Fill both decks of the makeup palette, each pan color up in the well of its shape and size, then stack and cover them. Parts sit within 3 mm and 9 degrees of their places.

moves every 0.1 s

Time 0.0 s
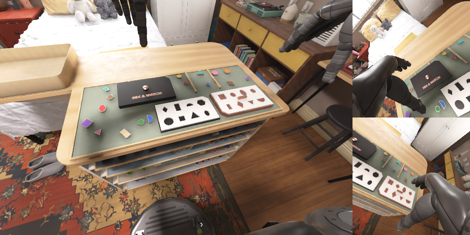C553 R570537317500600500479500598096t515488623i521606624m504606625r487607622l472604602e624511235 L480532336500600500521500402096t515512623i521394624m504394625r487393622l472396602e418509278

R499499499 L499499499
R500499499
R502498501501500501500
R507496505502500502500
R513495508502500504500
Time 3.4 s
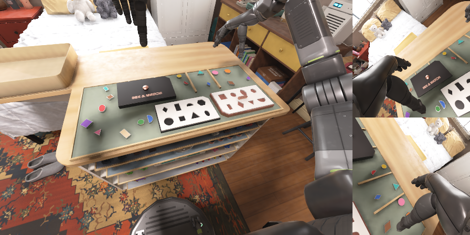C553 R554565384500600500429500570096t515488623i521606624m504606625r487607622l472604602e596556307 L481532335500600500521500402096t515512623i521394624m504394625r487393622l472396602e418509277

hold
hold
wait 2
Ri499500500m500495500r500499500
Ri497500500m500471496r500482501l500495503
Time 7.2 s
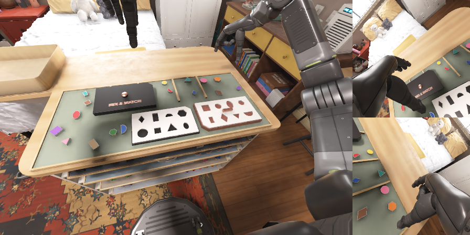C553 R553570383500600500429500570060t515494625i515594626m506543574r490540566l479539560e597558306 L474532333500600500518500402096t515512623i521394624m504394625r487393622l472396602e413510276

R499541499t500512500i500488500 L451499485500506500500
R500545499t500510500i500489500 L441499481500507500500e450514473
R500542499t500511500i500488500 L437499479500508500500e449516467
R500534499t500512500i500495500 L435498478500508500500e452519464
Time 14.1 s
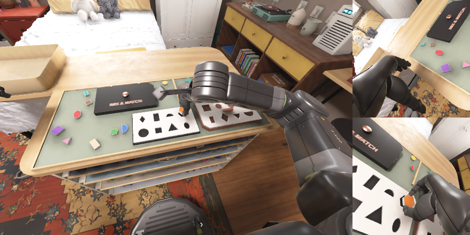C553 R509594329500600500479500598016t515524624i515566625m506545563r490542556l478542551e589572309 L378570304500600500478500403096t515512623i521394624m504394625r487393622l472396602e364550210

R501502501
R501505502
R501506501
R501504500500500501500
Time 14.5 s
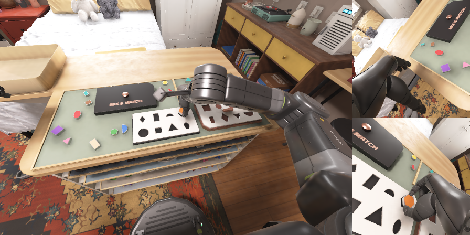C553 R509596330500600500479500598016t515524624i515566625m506545563r490542556l478542551e589573309 L378570304500600500478500403096t515512623i521394624m504394625r487393622l472396602e364550210

hold
hold
R501499499
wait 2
Rt501504499i501496499
R501500499t501500500i500499500
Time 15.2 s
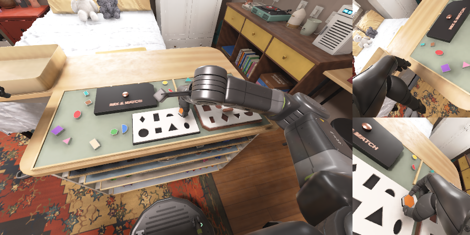C553 R509596330500600500479499598017t516524624i516566625m506545563r490542556l478542551e590573308 L378570304500600500478500403096t515512623i521394624m504394625r487393622l472396602e364550210

Rt500499500i500501500
Rt500499500i500502500
Rt499498500i500502500
R501498500t500498500i500502500
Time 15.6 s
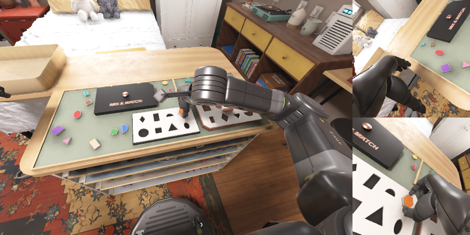C553 R509597330500600500479499598020t515522624i515569625m506545563r490542556l478542551e590573308 L378570304500600500478500403096t515512623i521394624m504394625r487393622l472396602e364550210

R501490502500499500500i500503500m500499502r500499502l500499501
R498483507500496500500t500499500i500503500m500499506r500499504l500498504
R492484520500489500500i500503500r500499507l501497504
R486489535500482500500m500500506r500499506l501499505
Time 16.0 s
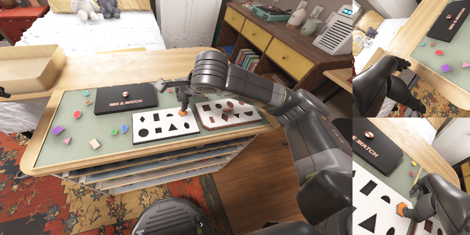C553 R506591336500600500469500595022t515521624i515572625m506544569r490541561l478539555e589571309 L378570304500600500478500403096t515512623i521394624m504394625r487393622l472396602e364550210

R481495547500476500500m500500506
R478498554500472500500r500500502l500500503
R478498557501471501500r500500502
R478498556501471501500r500500502l500500502
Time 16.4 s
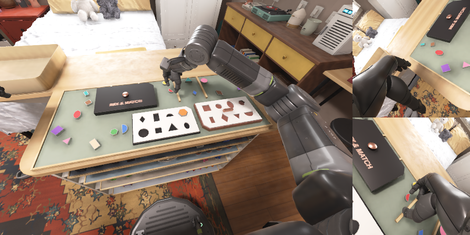C553 R497590359501600499435501576023t515521624i515573625m507544574r490540565l478539558e583569312 L378570304500600500478500403096t515512623i521394624m504394625r487393622l472396602e364550210

R480499550501473501500l501500501e469492512
R483501542501478501500l501500501e469492510
R489506528501485501500e476497506
R494510516501491501500
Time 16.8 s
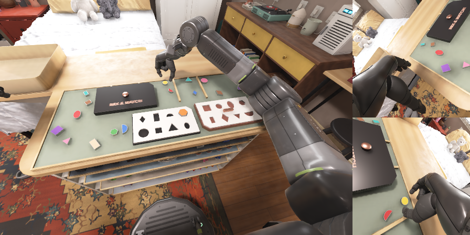C553 R491592374501600499416501554023t515521624i515573625m507544574r490540566l479539559e571566316 L378570304500600500478500403096t515512623i521394624m504394625r487393622l472396602e364550209

R498508506
R500503501
hold
hold
hold
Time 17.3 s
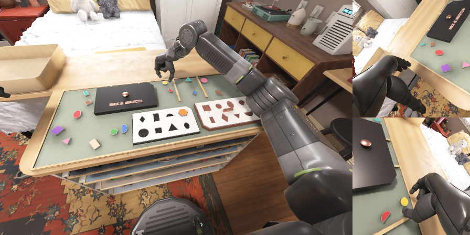C553 R490594375500600500415500553023t515521624i515573625m507544574r490540566l479539559e569567316 L378570304500600500478500403096t515512623i521394624m504394625r487393622l472396602e364550209

R501507499t500501500i500499500
R501514498t500506499i500494499m500500499r500500498l500500499
R502515498t500501500i500499500m500500501r501500500l500500501
R502509499t500505500i500496500m500500499r500500499l500500499
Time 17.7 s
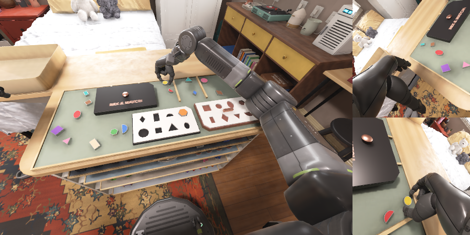C553 R490598375500600500415500553018t516524624i515570625m507544573r490540565l479539559e570570316 L378570304500600500478500403096t515512623i521394624m504394625r487393622l472396602e364550209

R501505500t500498501i500502501m500500501r500500501l500500501
hold
R501500499
Rt499498500i499503500
Ri499503500
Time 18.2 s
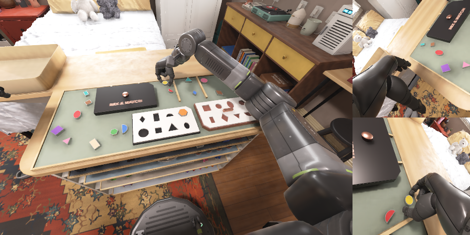C553 R490600375500600500415500553019t515523624i515570625m507544574r490540566l478539560e570571316 L378570304500600500478500403096t515512623i521394624m504394625r487393622l472396602e364550209

Rt500505500i500496500
R501499499i500496500
Ri500496500
R502500499t500505500i500494500
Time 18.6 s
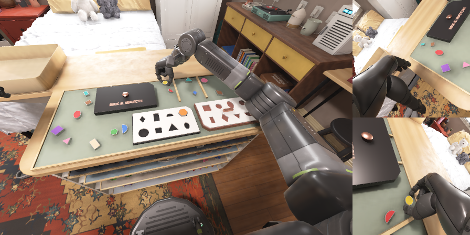C553 R490600375500600500415500553013t515528624i515568626m507544574r490540566l478539560e570570315 L378570304500600500478500403096t515512623i521394624m504394625r487393622l472396602e364550209

hold
R502501499t500504500i501493500
Rt500502500
R502501499500500500500t500503499i501492498m500500499l501500499
Rt500508497i501488496m500500497r500500497l501500497
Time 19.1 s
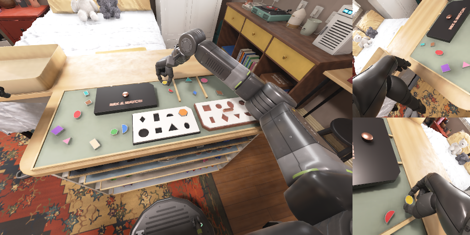C553 R490599375500600501415499553010t515530625i515566626m507544574r490540566l479539560e570571315 L378570304500600500478500403096t515512623i521394624m504394625r487393622l472396602e364550209

hold
R503494499t501510497m500500497r500500497l501500497
R504484498t501510498m500500497r500500497l501500497
R513476492500499500500t501509498m500500497
